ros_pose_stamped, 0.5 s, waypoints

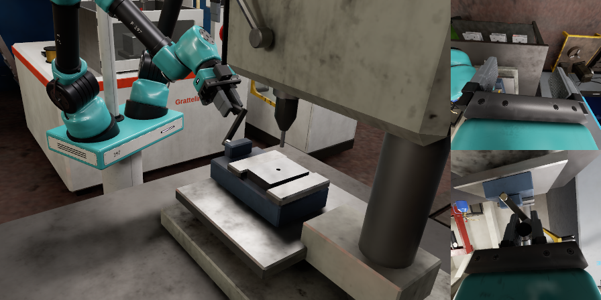R 691 -299 218, 75 -31 -59, 39 92 1, 20. L 529 -38 382, 0 0 -100, 51 86 0, 94. Camera 1119 -1048 520, -45 78 -43, 85 52 5
right_pose: {position: {x: 0.6914, y: -0.2995, z: 0.2175}, orientation: {x: 0.179, y: 0.874, z: -0.084, w: 0.445}}
right_gripper: {position: 0.0196}
left_pose: {position: {x: 0.5291, y: -0.0384, z: 0.3819}, orientation: {x: 0.262, y: 0.965, z: -0.001, w: 0.000}}
left_gripper: {position: 0.0940}

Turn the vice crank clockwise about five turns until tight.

right_pose: {position: {x: 0.6542, y: -0.3931, z: 0.1975}, orientation: {x: 0.177, y: 0.872, z: -0.089, w: 0.448}}
right_gripper: {position: 0.0013}
left_pose: {position: {x: 0.5288, y: -0.0393, z: 0.3820}, orientation: {x: 0.262, y: 0.965, z: -0.001, w: 0.001}}
